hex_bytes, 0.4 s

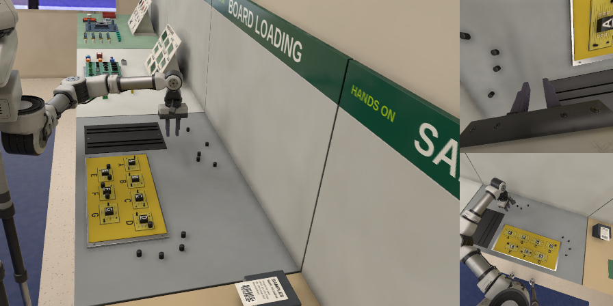R -166 783 1553, 0 100 -1, -95 0 -31, 27. Base. Camera 1729, 4 48 88, 100 -9 0

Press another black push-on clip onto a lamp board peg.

69444185C7FA8037E4C16800800800
